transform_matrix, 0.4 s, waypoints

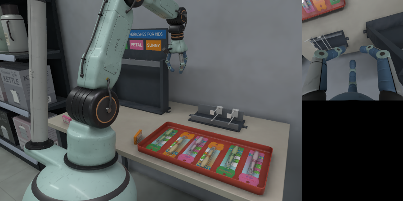R 516 -10 274, 13 1 -99, 69 72 9, 42, tips 0 -29 147, 25 15 147, -25 15 147. Base. Camera -431 -480 493, 78 53 -34, 55 -83 -3
matrix: -0.714 0.688 0.127 0.516 0.695 0.719 0.006 -0.010 -0.087 0.093 -0.992 0.274; gripper: 0.042; thumb: 0.000 -0.029 0.147; index: 0.025 0.015 0.147; middle: -0.025 0.015 0.147
base: 0.000 0.000 0.000

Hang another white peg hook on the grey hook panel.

matrix: -0.630 0.774 0.068 0.561 0.775 0.632 -0.003 -0.118 -0.045 0.051 -0.998 0.179; gripper: 0.043; index: 0.025 0.014 0.147; middle: -0.025 0.014 0.147
